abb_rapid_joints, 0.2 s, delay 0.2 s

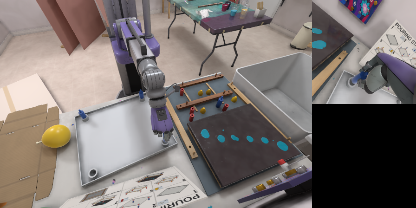R joints 3 97 200 -1 -60 2, 838 -24 99, 1 0 -100, 100 -8 1, 17, tips 15 31 122, 23 63 123, 6 63 123, -8 28 65, -17 31 57. Torso joints 513. Base. Camera 1109 -143 639, -62 19 -76, 33 94 -3
MoveAbsJ [2.6,97.3,200.3,-1.4,-60.0,2.3], vmax, fine, tool0;
g_MoveTo 16.6;
Set_thumb [15.1,31.2,122.1];
Set_index [23.5,62.9,122.9];
Set_middle [6.2,62.8,122.9];
Set_ring [-8.0,28.4,64.8];
Set_little [-16.7,30.7,56.5];
Set_torso [512.8];
Set_base [0.0,0.0,0.0];

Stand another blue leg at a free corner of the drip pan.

MoveAbsJ [2.7,96.7,199.7,-1.7,-59.4,2.9], vmax, fine, tool0;
g_MoveTo 1.6;
Set_thumb [16.8,43.8,117.7];
Set_index [22.3,56.4,121.8];
Set_middle [6.0,56.7,120.7];
Set_ring [-8.1,28.5,63.0];
Set_little [-15.6,30.8,58.1];
Set_base [-0.1,0.0,0.0];
